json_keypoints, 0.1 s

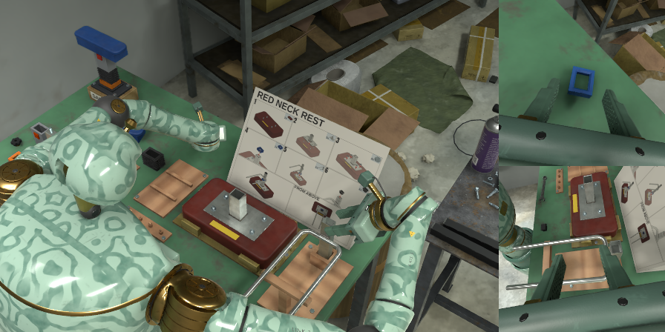R 470 -295 261, -7 74 -67, 100 9 -1, 47. L 699 293 40, 58 50 -64, 67 -75 2, 59. Base. Camera -290 -664 1298, 54 44 -72, 61 -79 -2
{"right": {"points": [478.2, -383.5, 342.3, 436.7, -298.2, 261.6, 502.9, -292.2, 261.3]}, "left": {"points": [629.2, 232.6, 117.0, 724.8, 263.6, 40.5, 672.3, 322.4, 39.3]}, "base": [0.0, 0.0, 0.000]}

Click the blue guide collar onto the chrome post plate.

{"right": {"points": [478.3, -383.8, 342.0, 436.8, -298.5, 261.4, 503.0, -292.5, 261.0]}, "left": {"points": [629.8, 232.5, 115.5, 723.3, 265.7, 38.8, 674.8, 320.0, 37.7]}}
